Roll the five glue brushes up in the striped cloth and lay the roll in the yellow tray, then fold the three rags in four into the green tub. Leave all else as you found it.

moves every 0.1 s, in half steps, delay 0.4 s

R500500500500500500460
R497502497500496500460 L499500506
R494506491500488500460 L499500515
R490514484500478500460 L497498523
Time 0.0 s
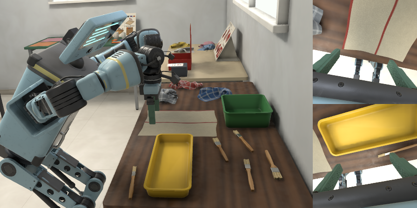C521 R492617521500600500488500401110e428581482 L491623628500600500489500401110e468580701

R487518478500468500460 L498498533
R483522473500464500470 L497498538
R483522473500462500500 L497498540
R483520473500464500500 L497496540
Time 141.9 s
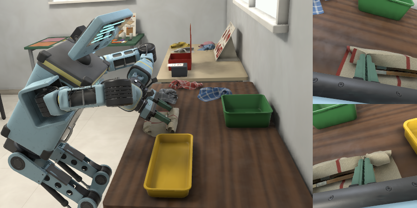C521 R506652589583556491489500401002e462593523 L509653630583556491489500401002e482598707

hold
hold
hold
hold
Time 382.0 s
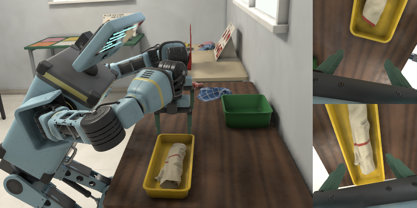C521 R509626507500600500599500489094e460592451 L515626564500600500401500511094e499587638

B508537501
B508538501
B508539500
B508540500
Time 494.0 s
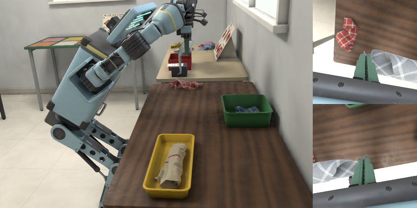C521 R531586634500600500488500401002e475566595 L540587714500600501489501401003e500565769

R445540501 L444536499e496508534
R445540501 L444538499500500500500e497508530
R449540500 L447540500
R452544499 L452542499
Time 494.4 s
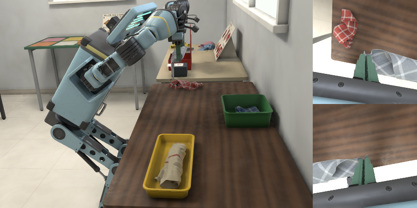C521 R520593634500600500488500401002e470569586 L529593714500600500488500401003e499567778

R465554498498498500500 L467552500
R481560498e487522478 L481558498
R502562500e497520488 L502562500
R518560498 L518560498
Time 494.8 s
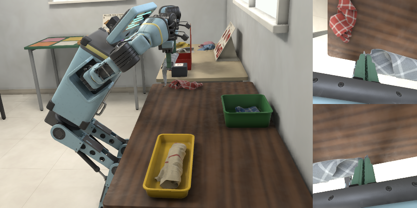C521 R508602634500600500488500401002e464573578 L518602713501600500488500401003e498569785

R534556496 L532556497e512524499
R542550494 L542552494
R546548493 L546548493
R548548495 L546548495
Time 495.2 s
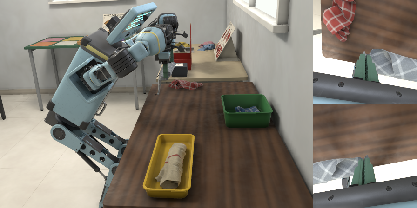C521 R506615634500600499489499401002e462578573 L515615713500600500488500401003e500574788

R548546495 L548546495
R546546495 L548546495
R548546493 L548548495
R548546493e519514512 L546548495e511522485
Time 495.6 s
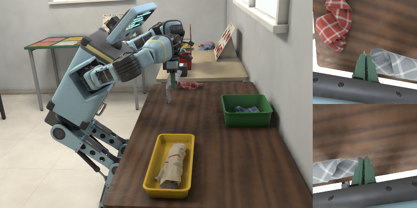C521 R515627632500600499489499401002e466583574 L524626712500600500488500401003e503580786

R548544495 L548546495e509520486
R550544494 L550542494
R552542494 L550542494
R552542492 L552540494
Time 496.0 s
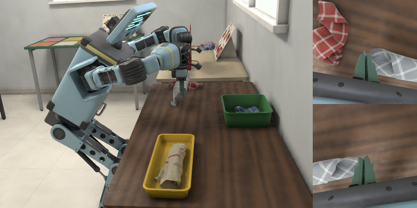C521 R525637631500600499489499401002e471588576 L534636711500600500488500401003e506586783

R552540494 L552540494
R554540493 L552542494
R554540493e527514527 L552542494
R550540494 L550540494
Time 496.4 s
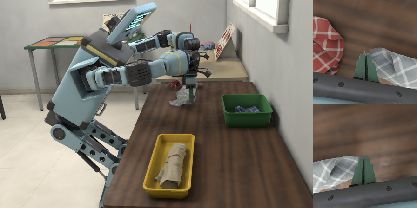C521 R536646630500600499489499401002e476592580 L545645709500600500488500401003e509591779

R540532495 L542530496
R530524495 L530522497
R516510496501502498500 L514512499
hold
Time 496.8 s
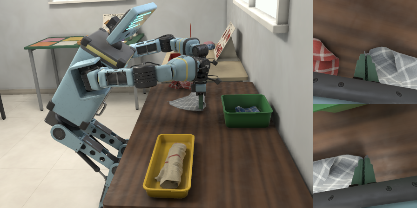C521 R548655629500600499489499401002e482597586 L557654708500600500488500401003e511597772

R500498500500500500500
hold
hold
hold
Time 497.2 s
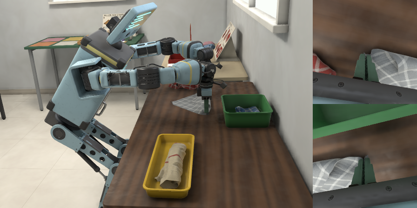C521 R553659628500600500489500401002e486600590 L562659707500600500488500401003e512601767

L500500500500500500527
hold
L500500500
hold
hold
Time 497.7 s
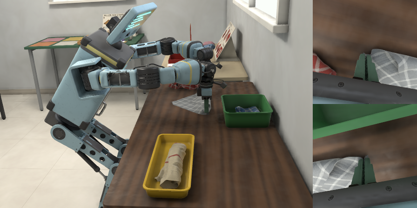C521 R553659628500600500489500401002e486600590 L562659707500600500488500401003e512601767

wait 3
L502482500500498500510
L500462500500494500500e497472497
L486450491500486500500
L469450481500480500500
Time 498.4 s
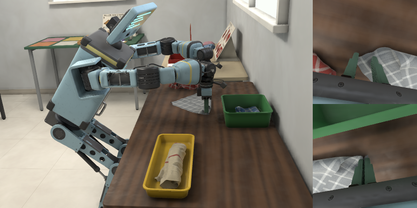C521 R553659628500600500489500401002e486600590 L562658707500600500488500401030e512601767

L451464466500474500500
L441478459500468500500
L433486452500466502500
L431488451500468502500
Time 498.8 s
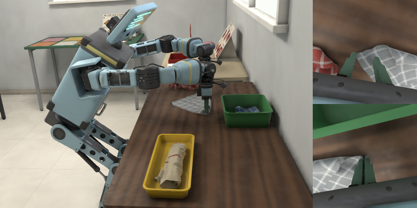C521 R553659628500600500489500401002e486599590 L561652707500600500494500400040e512596767

L428488449500468500500e495476481
L431488451500468500500
L429488451500468500500
L431488451498468500500
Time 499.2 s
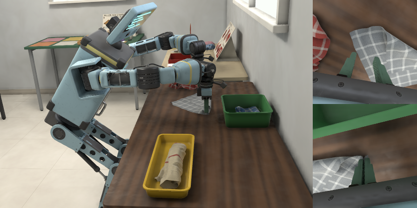C521 R553659628500600500489500401002e486600590 L549646699500600500516500401040e511592766

L431488451498466500500
L433488452500468500500e490474465
L444490462500474500500
L461494472500482500500
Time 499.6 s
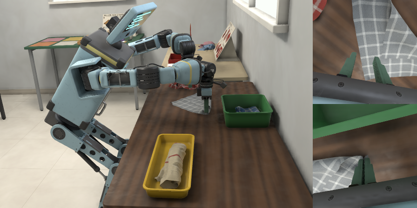C521 R553659628500600500489500401002e486599590 L533643688500600501539500408040e510588762

L480498486500490500500
hold
hold
hold
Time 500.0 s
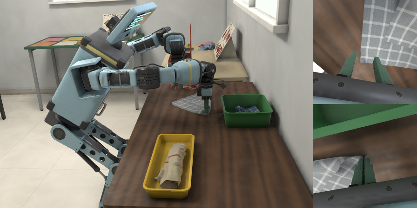C521 R553659628500600500489500401002e486600590 L519641678500600500559500419040e508583755

hold
R500500500500500500528 L500500500
hold
hold
hold
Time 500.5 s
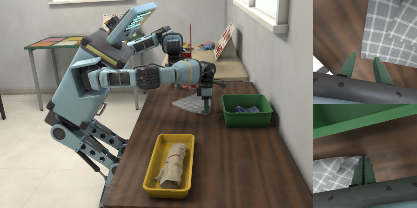C521 R553659628500600500489500401002e486600590 L517641676500600500562500422040e508582753

hold
hold
R500490500500498500508 L500508490
R500480500500494500500 L499520480498498500500
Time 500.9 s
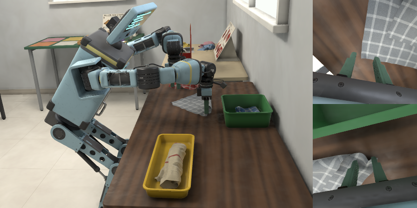C521 R553659628500600500489500401030e486599590 L517641676500600500562500422040e508583753

R498472500500488500500 L497530472
R497470503500482500500 L497534470
R497478503500476500500 L498526476500498500500
R499488502500470500500 L499516488
R499494502500466500500 L501510494
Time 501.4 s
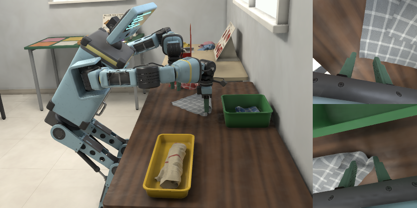C521 R553656628500600500492500400038e486599590 L517644673500600500563500422040e508584751

R497496503500466500500e500494500 L501508494
R496496501500466500500 L500508492
R496494501500466500500 L498510492
R497496503500466500500 L498512492
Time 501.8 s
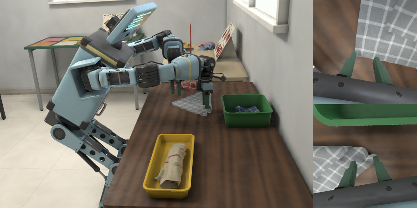C521 R552652629500600500512500401038e485597590 L516649669500600500563500423040e509587746

R497496503500466500500 L500510492
R495494503500466500500 L500510492
R494494501500468500500 L501510494
R496496501500474500500 L499508496
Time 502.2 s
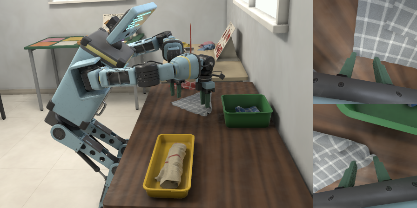C521 R551651629500600500537500407038e485597590 L516651667500600500563500423040e509588745

R498498500500482500500 L499506496
R500500502500490500500
R500500500
hold
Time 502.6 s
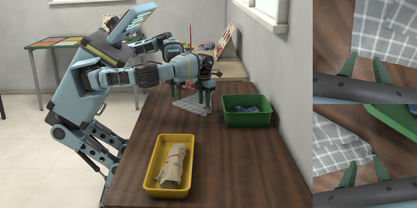C521 R550650629500600500558500419038e485597589 L516653666500600500563500423040e509590743

hold
R496506501500500500500e497494497 L500504500
R490514500500498500500 L500508500
R485522497500494500500 L500514500
R483528496500494500500 L500518500
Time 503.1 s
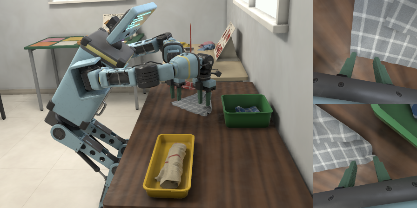C521 R550650630500600500564500423038e485597589 L516653665500600500563500423040e509590742

R485532497500496500500 L500522500e501506496
R490534500500496500500 L500522500e501506496
R494530499500498500500 L500516500e501506496
R498522499 L500512500e501506496
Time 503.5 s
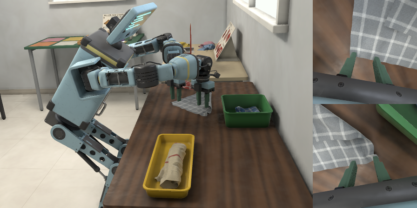C521 R548652629500600500565500424038e484597588 L516655666500600500563500423040e509591742

R500510500
L500500500500502500500
hold
hold
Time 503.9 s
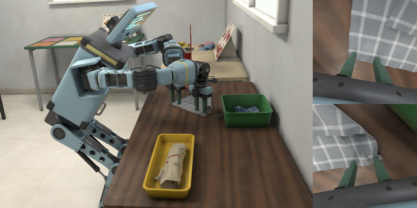C521 R546659629500600500567500426038e482600586 L516659666500600500563500423040e509593742

hold
R500504500 L500504500
R500508500 L500506500
R500508500 L500508500
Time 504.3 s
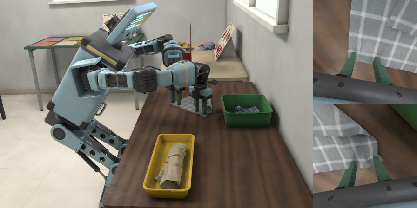C521 R546660629500600500567500426038e483601585 L516660666500600500563500422040e509593742

R500508500 L500508500
R500508500 L500508500500500500497
R500508500 L500506500500500500496
R500510500
hold
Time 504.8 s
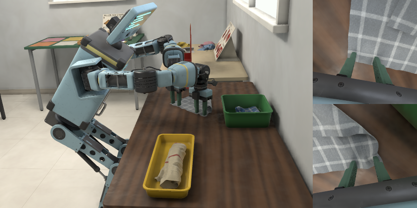C521 R546662629500600500567500426038e483602585 L516661665500600500563500422040e509594742

hold
hold
L500506500500500500503
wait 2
L502506500500500502497
hold
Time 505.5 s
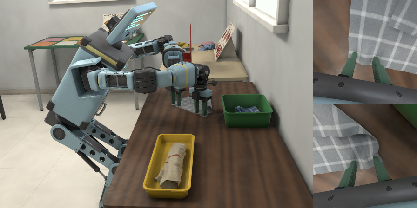C521 R546662629500600500567500426038e483602585 L516661666500600500563500422036e509594742

hold
hold
R500508500500500500493 L500508500500500500493
hold
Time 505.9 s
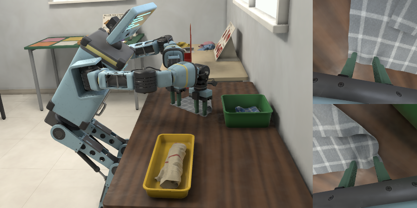C521 R546662629500600500567500426038e483602585 L516661665499600500563500422036e509594742

L500508500500500500493
R500510498500500502493
L500506502500500500493
R501508498500500500493
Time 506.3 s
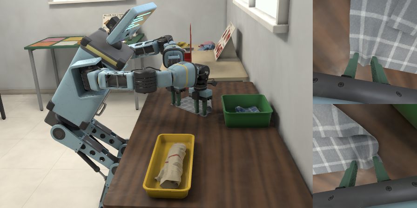C521 R546662629501600500567499426032e483602585 L516661665500600500563500422029e509594742

L500508500502500500494
R500510498500500500493
L500508502500500502496
R501508496500500500495 L499508502500500502500
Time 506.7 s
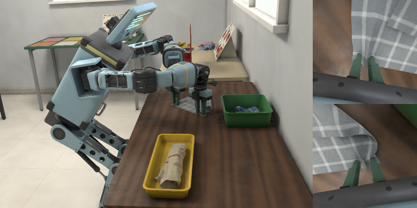C521 R546662629500600500567500426019e483602586 L516661665500600499563500422016e509594742

L499508504502500501497
R504510493498502500497 L497508505
hold
R507508488 L495510505
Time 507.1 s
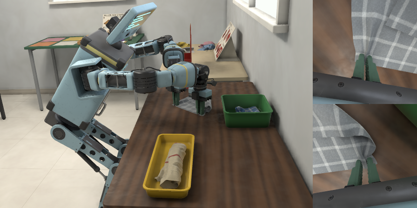C521 R545662630500600501567500426008e483602585 L517661665500600499563499422006e509594742

hold
R508508490498500499497 L494510508503500503504
hold
hold
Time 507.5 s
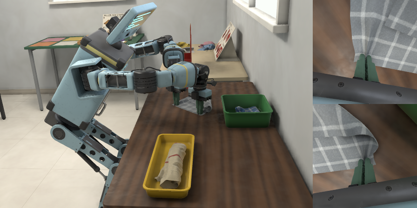C521 R545662630499600501567501426003e483602586 L517661665501600499563498423002e509594742

R505508488497502497504
hold
hold
hold
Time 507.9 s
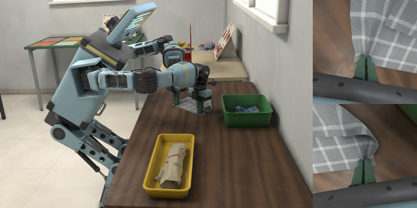C521 R545662630499600501568502426002e483602586 L517661665501600498563498423003e509594742

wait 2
R504502491 L497504503
R501492494 L500494500
R501478496 L500480500
R500466498 L500468500
R498474500 L500478500
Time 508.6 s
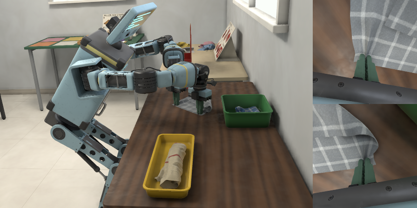C521 R545662631500600501567501426002e483602585 L517661665501600498563498423003e509594742

hold
hold
hold
L498498500
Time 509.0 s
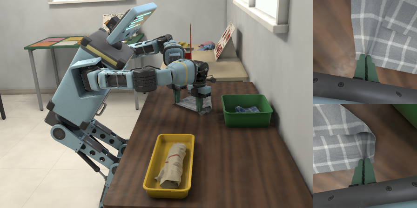C521 R545657631500600500567500426002e482600585 L518657664500600500563500423002e509593741

hold
R502494500 L503494503500502500500
R505482503500504500500 L508482508500504500500
R508466508500508500500 L511466514500506500500
R511454512498510500500 L517452519502506500500
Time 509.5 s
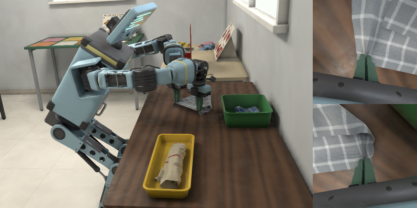C521 R545657631500600500567500426002e482600585 L517657664500600500563500423002e509593741

R511446512498512500500e509470520 L522446522502508500500e495470515
R511442512500512500500e507468519 L522442522500510500500
R510442514500512500500e507470521 L522442522500510500500
R510444514500512500500e507474521 L522442524500508500500
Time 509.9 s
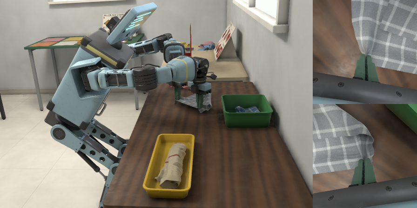C521 R545653631500600501565500424002e483598586 L519653665500600500561500421002e509591742

R505446513498514500500e507472523 L518444524502510500500
R503442514500516500500 L518440524502512500500
R497444515500518500500 L516442525500516502500
R493442516500520500500 L517442527500520500500
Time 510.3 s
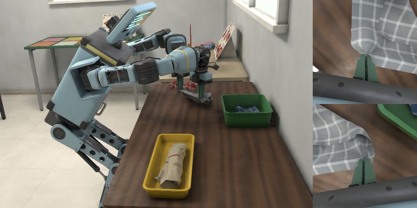C521 R548640634500600500558500418002e484592591 L524640670500600500556499417002e508584746

R490442517500520500500 L515444529500520500500
R488444517500520500500 L515442529502520500500
R485444516500520500500 L513442530502520500500
R483444516500520500500e495466515 L513444530500520500500
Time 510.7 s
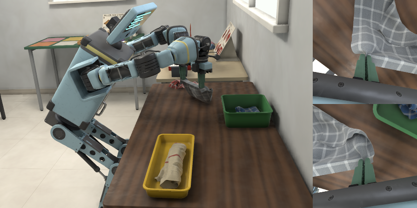C521 R548628638500600500548500412002e485586595 L527627675500600500548500412002e507580750

R481444517498520500500e492462516 L511444528500520502500
R479444517498522500500 L506444527502522501500
R475444516500520500500 L502444524502520500500
R473444515500520500500 L502444524500520500500e486472510
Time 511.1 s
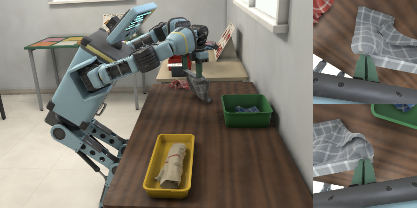C521 R545616641500600500534500406002e485580598 L531615681501600500534500406002e505576753

R469446516500520500500 L497446523500520500500
R467448516498520500500 L495448524500518500500
R463450517499520502500 L491452523502518500500
R457456516500518502500 L483456523502520500500
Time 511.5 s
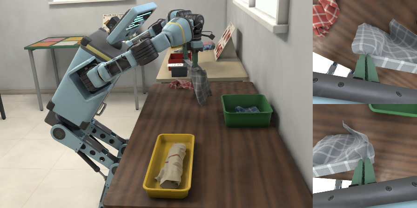C521 R541604645500600500519500402002e483573601 L532603687500600500519500402002e504572755

R450464516500516500500e476472493 L474464521502518500500
R442474514498514500500e472472488 L465472518502512500500
R439482512498512500500 L459482518502510501500
R437490513500510500500 L453488517500510502500
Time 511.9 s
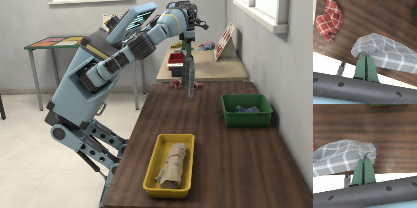C521 R534592649500600500505500400002e480567603 L531591692500600499504499400002e501566757

R443494511500508502500 L457494516500508500500
R455496509499508502500 L468496512502506500500
R472498505 L480498509502504501500
R489500498
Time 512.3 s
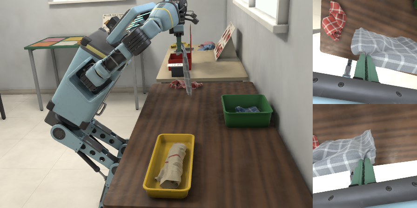C521 R522586653501600500494500400002e475562600 L524585695500600500493500400002e499564761

hold
hold
hold
R499502496
